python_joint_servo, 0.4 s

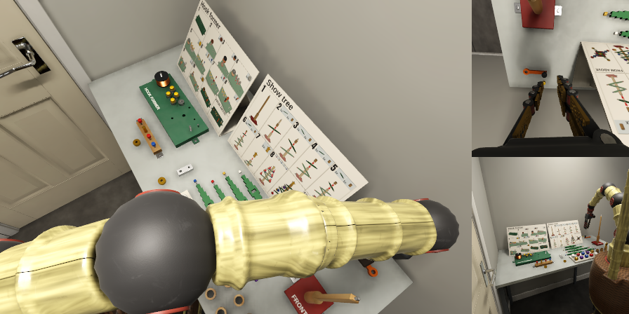R joints 34 37 21 61 5 54 -32, 682 -412 173, 14 -1 -99, 9 100 1, 32. Torso joints 244. Base. Camera 350 -272 877, 32 33 -89, 73 -69 1
arm.servo_j([0.592, 0.653, 0.363, 1.057, 0.094, 0.940, -0.552])
arm.gripper.move(0.032)
torso.move(0.244)
base.move(0.000, 0.000, 0.000)

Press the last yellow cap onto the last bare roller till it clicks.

arm.servo_j([0.601, 0.973, 0.281, 0.787, 0.095, 0.939, -0.457])
